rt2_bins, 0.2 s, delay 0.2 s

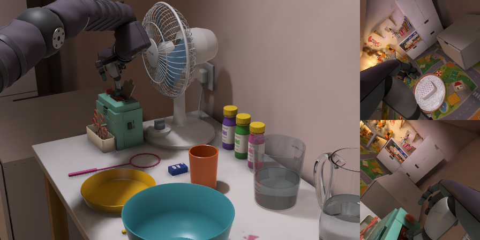R 655 -739 878, 35 -10 -93, 93 13 34, 40, tips 15 3 139, 15 81 141, 7 35 80, -9 32 70, -22 32 62. L 593 -53 1063, 0 0 -100, -100 0 0, 114, tips 15 24 137, 21 -109 141, 4 -109 141, -13 -110 136, -28 -111 118. Camera -800 -230 1421, 82 -41 -40, -46 -89 -2

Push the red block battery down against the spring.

0 126 127 137 128 128 128 165 128 127 129 128 128 128 128 128 128 128 128 128 128 128 128 128 128 128 128 128 128 0 128 128 128 128 128 128 128 128 128 128 128 128 128 128 128
